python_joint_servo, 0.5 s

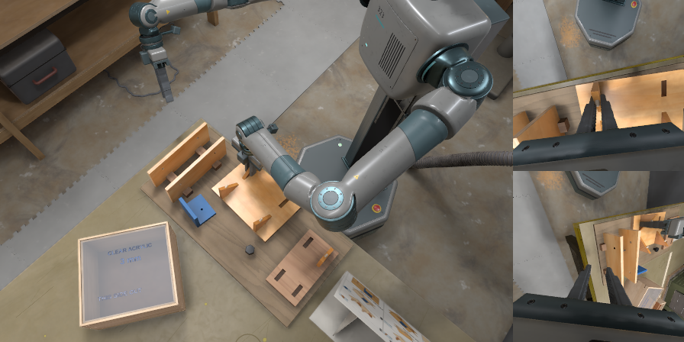R joints 62 34 -43 69 -97 92 -160, 734 -241 195, 5 50 -87, -10 86 49, 36. L joints 77 22 -101 99 -105 77 -78, 553 51 48, 0 0 -100, -37 93 0, 11. Torso joints 846. Base. Camera 772 588 1254, -18 -39 -90, -93 38 2
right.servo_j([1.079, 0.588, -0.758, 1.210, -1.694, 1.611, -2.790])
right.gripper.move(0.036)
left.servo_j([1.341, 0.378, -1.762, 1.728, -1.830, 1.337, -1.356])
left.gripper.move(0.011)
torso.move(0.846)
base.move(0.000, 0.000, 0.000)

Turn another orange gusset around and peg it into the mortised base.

right.servo_j([1.082, 0.590, -0.756, 1.215, -1.692, 1.616, -2.785])
left.servo_j([1.345, 0.379, -1.762, 1.740, -1.831, 1.341, -1.346])
left.gripper.move(0.000)
torso.move(0.844)
